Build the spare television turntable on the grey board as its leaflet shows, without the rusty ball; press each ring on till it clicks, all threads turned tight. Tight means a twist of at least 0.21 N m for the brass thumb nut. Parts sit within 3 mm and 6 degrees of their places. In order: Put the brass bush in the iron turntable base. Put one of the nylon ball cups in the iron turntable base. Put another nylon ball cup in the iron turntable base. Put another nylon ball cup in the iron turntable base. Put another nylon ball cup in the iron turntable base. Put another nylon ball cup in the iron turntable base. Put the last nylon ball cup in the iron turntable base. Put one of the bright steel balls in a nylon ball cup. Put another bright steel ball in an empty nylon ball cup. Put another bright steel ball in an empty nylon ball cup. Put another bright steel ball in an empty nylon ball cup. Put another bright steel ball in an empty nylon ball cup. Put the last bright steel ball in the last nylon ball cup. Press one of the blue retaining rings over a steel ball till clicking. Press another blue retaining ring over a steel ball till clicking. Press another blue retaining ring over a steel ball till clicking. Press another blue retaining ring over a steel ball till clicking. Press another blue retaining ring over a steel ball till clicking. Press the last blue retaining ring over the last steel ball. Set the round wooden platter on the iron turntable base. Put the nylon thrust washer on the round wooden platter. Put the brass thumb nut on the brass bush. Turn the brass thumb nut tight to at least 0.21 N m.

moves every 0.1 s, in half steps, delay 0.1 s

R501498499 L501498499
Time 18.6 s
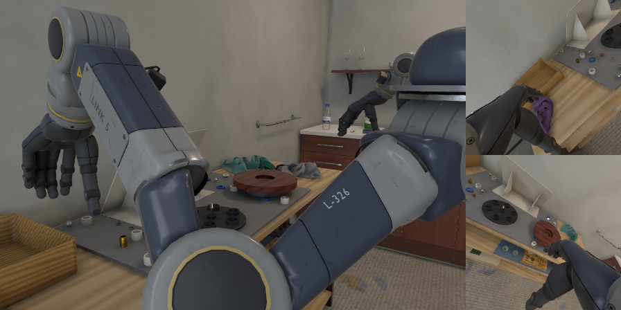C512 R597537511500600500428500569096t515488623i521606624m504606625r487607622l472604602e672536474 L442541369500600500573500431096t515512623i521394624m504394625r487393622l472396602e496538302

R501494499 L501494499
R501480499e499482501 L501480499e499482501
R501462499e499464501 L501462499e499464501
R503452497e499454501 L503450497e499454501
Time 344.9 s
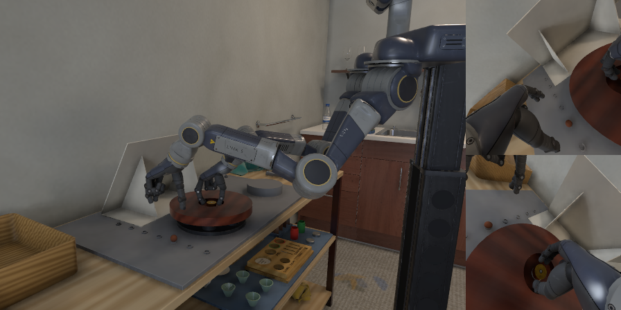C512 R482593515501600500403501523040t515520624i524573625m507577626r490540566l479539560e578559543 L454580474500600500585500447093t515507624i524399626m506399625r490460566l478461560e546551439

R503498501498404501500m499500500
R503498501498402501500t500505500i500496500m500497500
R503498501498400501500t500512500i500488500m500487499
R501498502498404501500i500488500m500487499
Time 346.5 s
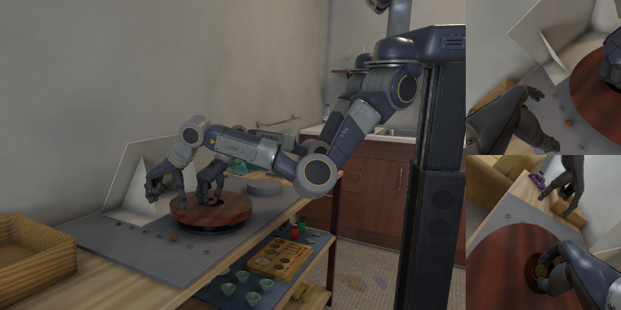C512 R482594515500600500419500441020t507529623i524564625m507564624r490540559l479540553e575560552 L455580474500600500585500447093t515507624i524399626m506399625r490460566l478461560e546551439

R501502504500546500500t517534485m498486494r500501498l500501498
R501502504501546502500
R501502504500548500500t521534486r499501499l500501499
R503502503500548500500
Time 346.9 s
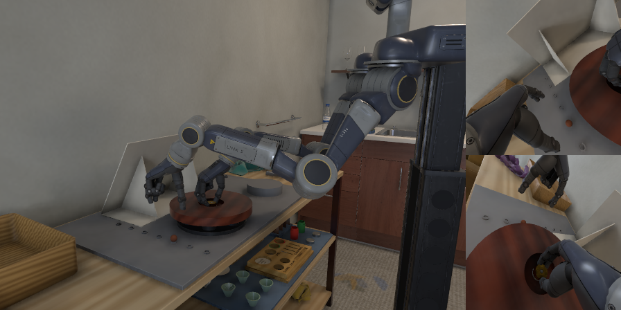C512 R482594515500600500404500473018t504531622i524563625m505564624r490541556l478541551e578561549 L454580474500600500585500447093t515507624i524399626m506399625r490460566l478461560e546551439

R504500501500546500500t523533486i496481493m500488495r500502499
R505500496500546500500t523531486i496479492m501492497
R503500491500546500500t521529487m501496499r500501500
R503500489500544500500t511525489i497483494m501497498
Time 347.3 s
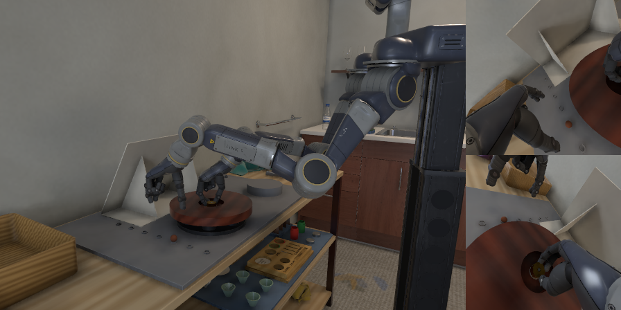C512 R482594517500600500400500507011t507535622i524565625m505556621r490543556l478542551e579560545 L454580475500600500585500447093t515507624i524399626m506399625r490460566l478461560e546551439

R502500487500542500500t511523491i497484495m500498499
R502498487500536500500t512520493m500499499
R503498489498524501500t512512497i498490497m500502501r500499502l500499501
Rt509496502i499500499m500509503r500499503l501498505
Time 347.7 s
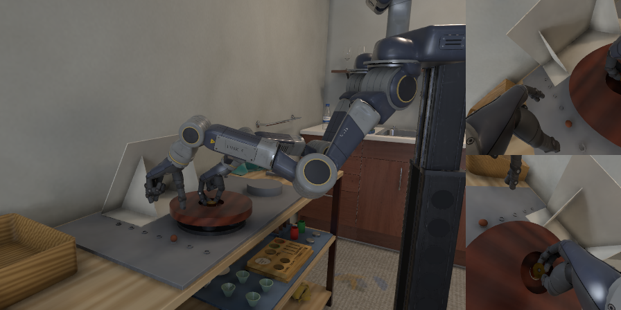C512 R482595517501600500406501534007t504538620i524564625m506557621r490543556l478542551e577558542 L454580475500600500585500447093t515507624i524399626m506399625r490460566l478461560e546551439

R502498487500504500500t510485504i500507500m500514504r500498508l501498507
Rt511483504i500507500m500512503r500498507
Rt514484503i501507500m501512502l500499504
Rt508492500i500503500m501508501r500500502l500500502
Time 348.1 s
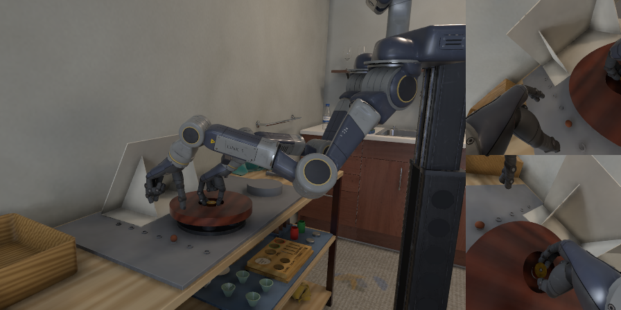C512 R483595515501600500407501537029t511525624i523570625m506567624r490541563l479540557e577557541 L455580474500600500585500447093t515507624i524399626m506399625r490460566l478461560e546551439

Rt502499500i500500501m501507501r500500502l500500501
Rt498503500m500507502
R498498501498498501500t498504500i500500499m500503501
R496496495499494503500t499500500i500501500m500505501
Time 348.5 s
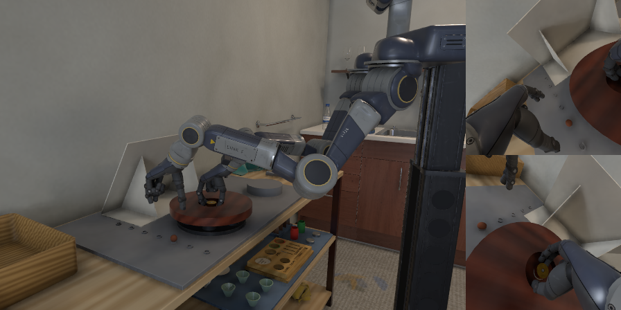C512 R483595514501600500407501536036t516521624i524572626m506570625r490540566l478539559e577557541 L455580474500600500585500447093t515507624i524399626m506399625r490460566l478461560e546551439

R497492497501484502500i500501500e501500497
R500488500500472500500m500506501
R501490502499448498500
R503496501500420500500m500501500
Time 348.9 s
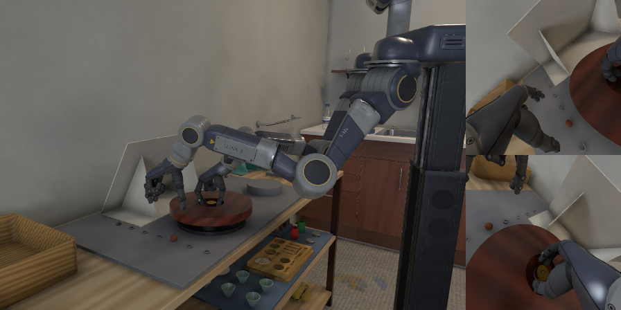C512 R482593514501600500402501520039t515520624i524573626m506575626r490540566l478539559e578559542 L454580474500600500585500447093t515507624i524399626m506399625r490460566l478461560e546551439

R503498501498404501500m500498500
R503498503498400501500t500502500i500498500m500498500
R501500502498420501500t500504500
R500506500498448501500t500511498i500494499m500495498r500500498l501500498
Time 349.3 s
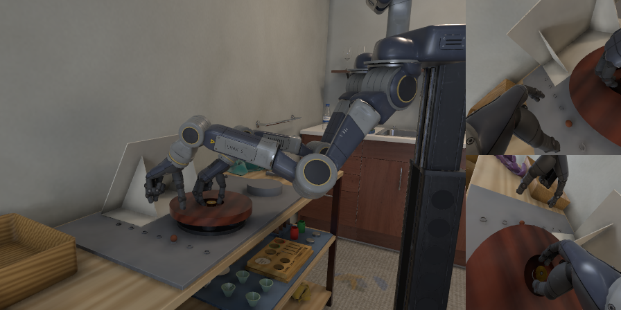C512 R482593514501600501408501460038t515520624i524573626m506574626r490540566l478539559e577560549 L454580474500600500585500447093t515507624i524399626m506399625r490460566l478461560e546551439

R502508499498472501500t499501500i500499500m500499500r500500499l501500500
Ri500501500r500500501l500500501
Rr500500501
Rt498501500i500499500m500500501
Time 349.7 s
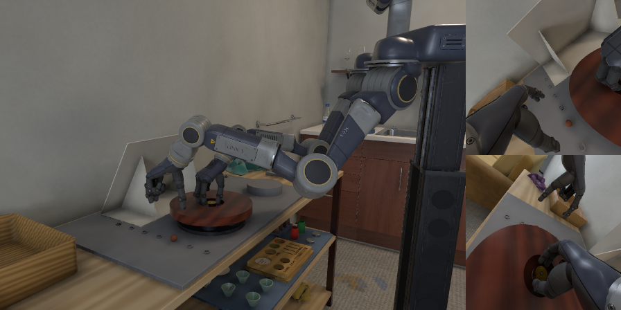C512 R482594514500600500422500438035t516521625i524571625m506570625r490540566l479539559e574558551 L455580474500600500585500447093t515507624i524399626m506399625r490460566l478461560e546551439

R503504501t499501500i500489500m500492501
Rt499507499i500498500m500499500
Rt500520495i499495498m500494497r500500497l501500498
Rt502532490i498492496m500491495l501500497
